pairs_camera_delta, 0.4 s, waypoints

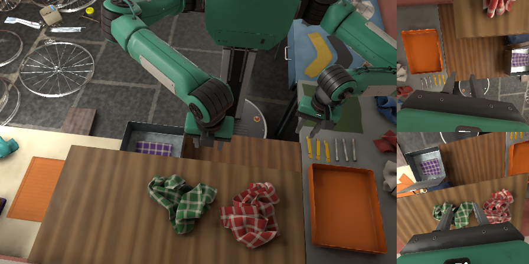R 27 33 747, 1 47 88, 99 12 -8, 50. L 339 -2 875, -7 60 80, -92 -34 18, 34. Base. Camera 1277, -1 -47 -88

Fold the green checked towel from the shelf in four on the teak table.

R: position x=+5 y=+33 z=+11 rotation rx=+0.2 ry=-2.3 rz=-4.1 grip=-5 | L: position x=+2 y=+1 z=+0 rotation rx=+0.1 ry=-0.1 rz=+0.0 | base forward=+0 left=+0 turn_left=+0.0
